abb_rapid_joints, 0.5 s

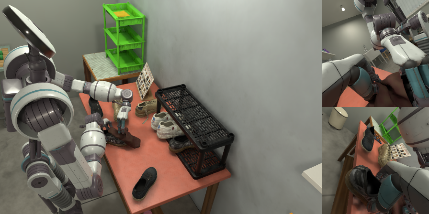R joints 22 12 -67 111 -6 -72 10, 389 198 55, 26 -17 -95, 55 84 0, 73, tips 22 11 153, 30 104 155, 6 105 154. L joints 35 43 -46 91 112 -82 -94, 465 130 114, -20 -39 -90, 42 79 -44, 0, tips 19 -40 153, 33 -60 154, 7 -61 154. Torso joints 561. Base. Camera -20 -1189 1399, 40 69 -61, 88 -46 7
T_ROB_R: MoveAbsJ [22.2,12.5,-67.3,111.2,-6.2,-71.5,9.5], vmax, fine, tool0;
T_ROB_R: g_MoveTo 72.8;
T_ROB_R: Set_thumb [21.7,11.1,153.5];
T_ROB_R: Set_index [29.7,103.8,154.5];
T_ROB_R: Set_middle [5.7,104.8,154.5];
T_ROB_L: MoveAbsJ [35.4,42.7,-46.5,91.4,112.1,-82.0,-93.5], vmax, fine, tool0;
T_ROB_L: g_MoveTo 0.0;
T_ROB_L: Set_thumb [19.0,-40.3,153.0];
T_ROB_L: Set_index [33.0,-60.5,154.3];
T_ROB_L: Set_middle [7.1,-60.9,154.3];
Set_torso [561.4];
Set_base [0.0,0.0,0.0];

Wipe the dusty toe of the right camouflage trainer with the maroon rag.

T_ROB_R: MoveAbsJ [22.2,12.5,-67.2,111.1,-6.1,-71.5,9.5], vmax, fine, tool0;
T_ROB_R: g_MoveTo 57.6;
T_ROB_R: Set_thumb [21.6,13.8,153.5];
T_ROB_R: Set_index [29.8,102.6,154.6];
T_ROB_R: Set_middle [5.7,102.6,154.0];
T_ROB_L: MoveAbsJ [34.0,41.8,-47.0,90.1,110.8,-81.2,-95.2], vmax, fine, tool0;
T_ROB_L: Set_thumb [24.3,-68.0,143.1];
T_ROB_L: Set_index [28.0,-43.0,146.2];
T_ROB_L: Set_middle [7.1,-51.4,149.0];
Set_base [0.1,0.1,0.0];
